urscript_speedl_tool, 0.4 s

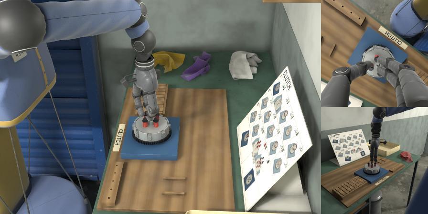R -68 861 1257, 0 100 0, -43 0 90, 13, tips 0 -19 177, 15 17 178, -15 17 178. Base. Camera 1805, -2 56 83, 100 3 0

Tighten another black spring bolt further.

speedl(in_tool([-0.027, -0.012, -0.002, -0.01, 0.00, -1.76]), a=5)
rq_move(233)
set_thumb([0.000, 0.000, 0.000])
set_index([0.000, 0.000, 0.000])
set_middle([0.000, 0.000, 0.000])
set_base([0.000, 0.000, 0.000])
